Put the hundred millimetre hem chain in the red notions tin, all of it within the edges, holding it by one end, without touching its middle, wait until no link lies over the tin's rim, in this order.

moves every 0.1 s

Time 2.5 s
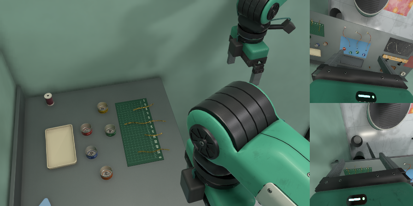C547 R563659417501600501528501404110e634583473 L524627305499600500528500404110e586585236

R501499499500500500460 L502500499
R498501498500500500460
R492504496500500500460
R479509492500501500460
R465514488500502500460
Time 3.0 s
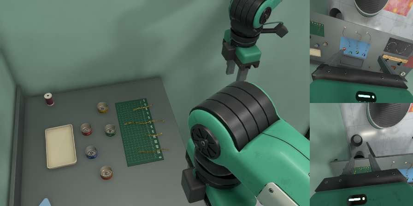C547 R557662415501600501528500404034e628584474 L524627305499600500528500404110e586585236

R457519485500502500477e438511498
R455521485500502501500e439510493
R456521485e443508489
R456521485500502501500e446505484
R456522485500502501500e448501478 L502499500
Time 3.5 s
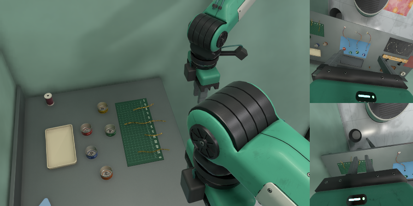C547 R533673408501600501524501403022e599587470 L524627305499600500528500404110e586585236

R456523485500502501500e450499474
R457523486e452500472
R457525486499502502500e454502471
R458527486
R459528487500502502500
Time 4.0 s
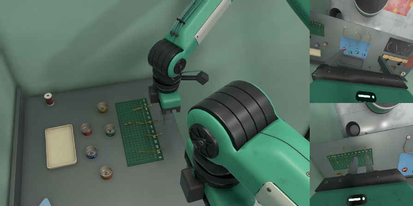C547 R510687401501600500521500402022e575587456 L524627305499600500528500404110e586585236

R461530487
R463533487500501501500
R469532489500501501500
R477528492500501501500
R485520494
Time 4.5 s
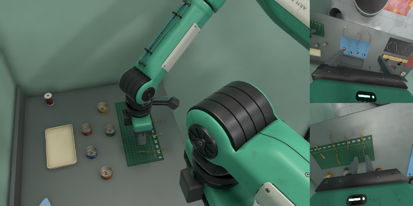C547 R494703396501600501519500402022e557595443 L524627305500600500528500404110e586585236

R492513496 L503499499
R497506498
R499502499500501501500
hold
hold
hold
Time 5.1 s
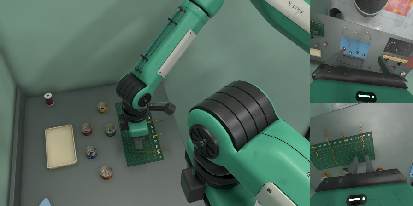C547 R492706395500600500518500402022e554597440 L524627305500600500528500404110e586585236

hold
R502498499
R503497499
hold
hold
hold
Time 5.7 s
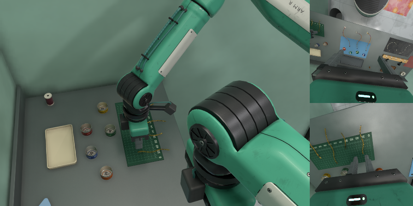C547 R492705395500600500518500402022e555596441 L524627305500600500528500404110e586585236

R501505497
R500511495
R500518495
R500520497
R501516498
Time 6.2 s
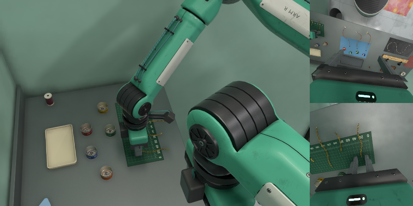C547 R492713394500600500518500402022e552600438 L524627305500600500528500404110e586585236

R502509499
R502503499
hold
hold
R501499500500500500478
hold
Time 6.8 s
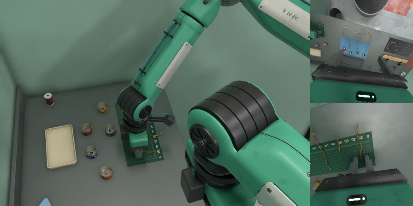C547 R492715393500600500518500402014e551601437 L524627305500600500528500404110e586585236

hold
hold
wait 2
R501493499
R501484499
R502472499
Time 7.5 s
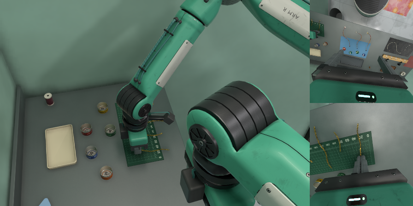C547 R492712393500600500518500402001e551600438 L524627305500600500528500404110e586585236

R502464500e509487504
R500462500e509487503
R498465500499500501500e508490503
R493470502499500502500
R489474506500500503500
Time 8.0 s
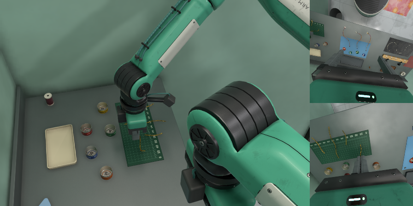C547 R490695394499600499518500402001e558592441 L524627305500600500528500404110e586585236

R482477509500500504500
R476479511499500506500
R469482514499500507500
R465486517499500508500
R462491518499500509500
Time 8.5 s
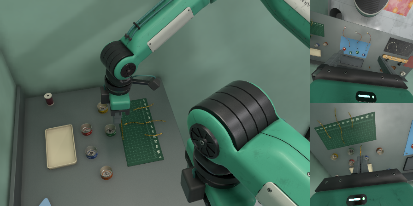C547 R476685401488599498518500402001e559593443 L524627305499600500528500404110e586585236

R461496518498500510500
R461498518498500510500
R463498518499500510500
R467497516499500509500
R472498514499500507500
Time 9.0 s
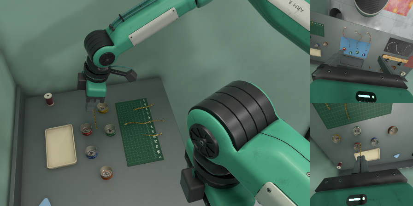C547 R456684410473596495518500402001e555599443 L524627305499600500528500404110e586585236

R479498510499500506500
R486499507500500505500
R492498503500500503500
R497498501
R500498500500500501500
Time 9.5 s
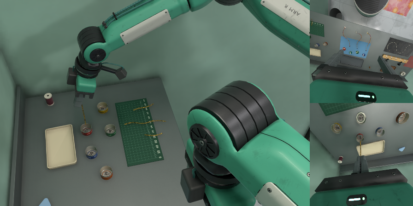C547 R448684414467594493518500402001e553602442 L524627305499600500528500404110e586585236

hold
hold
hold
hold
R502502499
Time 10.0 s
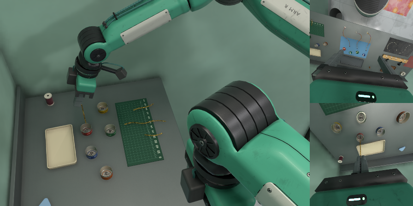C547 R448684414466594494518500402001e553602442 L524627305500600500528500404110e586585236

R502506499
R502512499
R503518499
R503524498
R503527498
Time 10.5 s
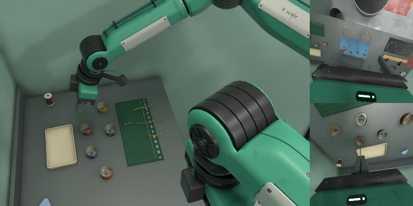C547 R448692414466594494518500402001e552606442 L524627305500600500528500404110e586585236

R504528498
R504528499
R504525499e490515492
R503521500e490509488
R503514499e491507489
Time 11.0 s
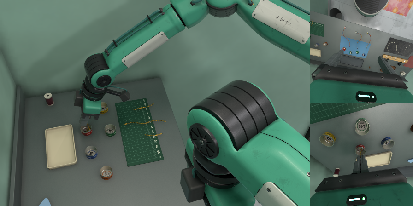C547 R449706413466594493518500402001e548610440 L524627305500600500528500404110e586585236

R503508499e492506490
R502503500
hold
hold
hold
hold
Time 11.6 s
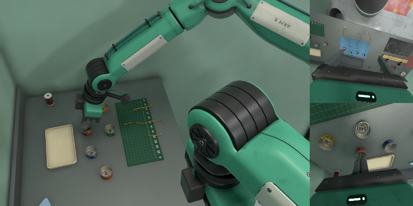C547 R449709413466594493518500402001e547610438 L524627305500600500528500404110e586585236

R502498499500500500510
R502498499500500500507
hold
hold
hold
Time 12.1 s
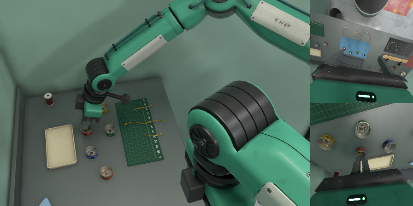C547 R449709413466594493518500402007e548610438 L524627305500600500528500404110e586585236

R502495499
R502489499500500500515
R503478499
R504467499
R507460500
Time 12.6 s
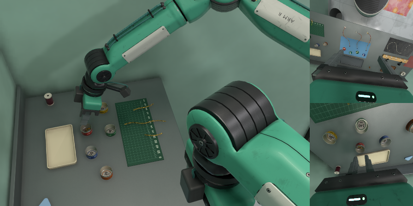C547 R450699413466594493518500402022e550606439 L524627305500600500528500404110e586585236

R509460501
R509470501
R507480500
R505491500
R503496500
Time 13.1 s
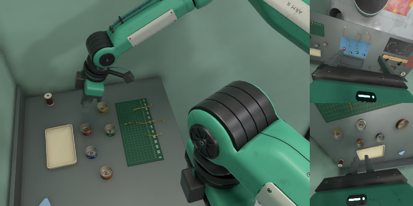C547 R453688414466594493518500402022e555599443 L524627305500600500528500404110e586585236

hold
R502498499
hold
hold
hold
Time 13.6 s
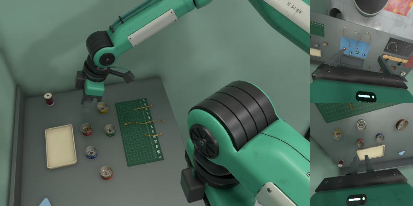C547 R453688414466594493518500402022e555599443 L524627305500600500528500404110e586585236

hold
hold
hold
hold
hold
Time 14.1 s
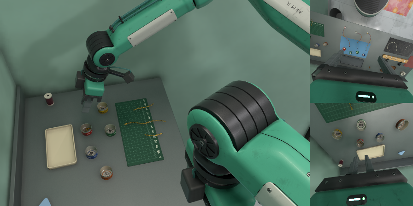C547 R453688414466594493518500402022e555599443 L524627305500600500528500404110e586585236

hold
hold
hold
hold
hold
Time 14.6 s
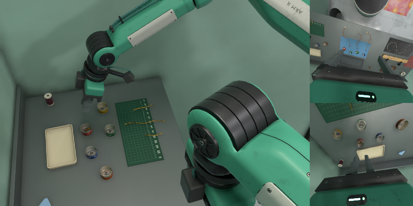C547 R453688414466594493518500402022e555599443 L524627305500600500528500404110e586585236

hold
hold
hold
hold
hold
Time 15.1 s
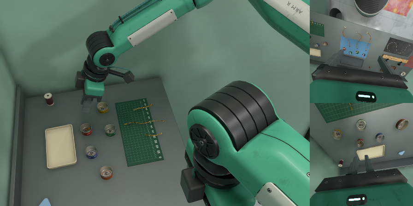C547 R453688414466594493518500402022e555599443 L524627305500600500528500404110e586585236

hold
hold
hold
hold
hold
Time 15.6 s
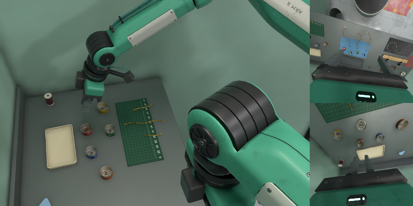C547 R453688414466594493518500402022e555599443 L524627305500600500528500404110e586585236

done
